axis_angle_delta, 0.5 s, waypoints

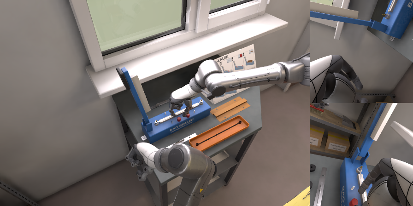R 594 -114 819, -8 6 -99, 55 84 0, 13, tips 15 30 134, 17 72 135, 7 47 80, -11 44 71. L 450 170 872, 10 57 -82, -100 7 -7, 9, tips 17 -33 122, 19 -69 123, 6 -47 80, -11 -44 71. Base. Camera 152 238 1506, 60 -32 -73, -52 -85 -5

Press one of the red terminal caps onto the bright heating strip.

right position: 0.0 0.2 -1.1; rotation: 0.13 -0.04 0.99 0.4; gripper: 1.4; thumb: 0.0 0.0 0.0; index: -0.1 0.0 0.0; middle: 0.0 0.0 0.0; ring: 0.0 0.0 0.0
left position: 0.0 0.0 0.0; gripper: 0.8; thumb: 0.0 0.0 0.0; index: 0.0 0.1 0.0; middle: 0.0 0.0 0.0; ring: 0.0 0.0 -0.1
base: 0.0 0.0 0.0
